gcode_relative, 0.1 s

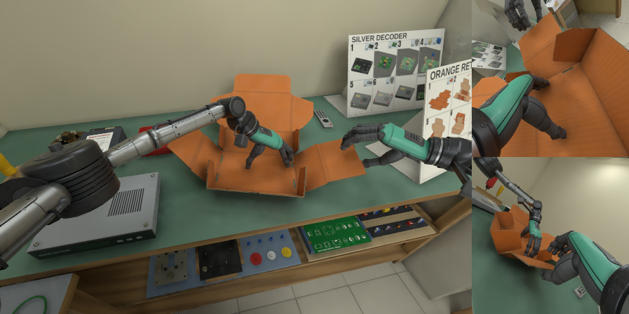R 558 -230 107, 29 61 -74, 31 67 67, 43, tips 15 18 125, 21 76 125, 4 76 126, -12 77 121, -28 79 109. L 593 -28 14, 1 -3 -100, -19 98 -3, 96, tips 15 15 121, 21 -107 124, 4 -109 124, -12 -110 120, -28 -107 100. Base. Head 7 34. Camera 153 11 454, 72 10 -68, 12 -99 -2

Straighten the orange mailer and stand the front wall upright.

T1 G91 G1 X1.3 Y14.7 Z13.0 A-1.1 B0.5 C-1.0 S43.2
